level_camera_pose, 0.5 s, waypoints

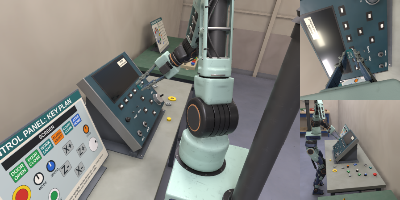R 6 429 959, -65 73 20, 70 68 -19, 23. Base. Camera 1480, 4 47 88, 100 -9 0
R502607490435573520570568481023 B500500500

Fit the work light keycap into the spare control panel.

R497615487433571520569570481014
